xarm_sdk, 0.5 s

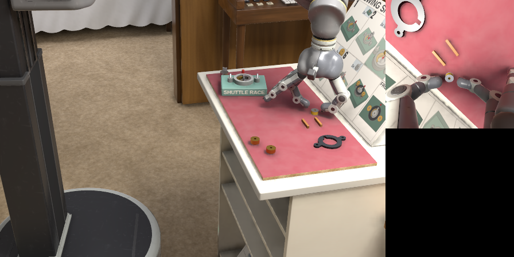R 740 -157 27, 0 0 -100, -86 51 1, 30, tips 0 -28 158, 30 125 157, 0 26 160, -30 125 157. Base. Camera 386 -1414 717, 2 86 -51, 100 -2 -1
arm.set_servo_cartesian([740.0, -156.8, 27.0, 179.7, 0.1, -120.4])
arm.set_gripper_position(168)
arm.move_thumb(0.0, -27.8, 157.9)
arm.move_index(30.3, 124.9, 156.6)
arm.move_middle(0.0, 25.6, 160.3)
arm.move_ring(-30.3, 124.6, 156.7)
base.move(0.0, 0.0, 0.0)

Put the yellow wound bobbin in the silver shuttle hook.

arm.set_servo_cartesian([740.1, -156.8, 19.9, 179.8, 0.2, -120.4])
arm.set_gripper_position(155)
arm.move_thumb(0.0, -25.3, 158.0)
arm.move_index(30.3, 124.2, 157.0)
arm.move_middle(0.0, 23.2, 160.4)
arm.move_ring(-30.3, 124.8, 157.2)
base.move(0.1, 0.0, 0.0)
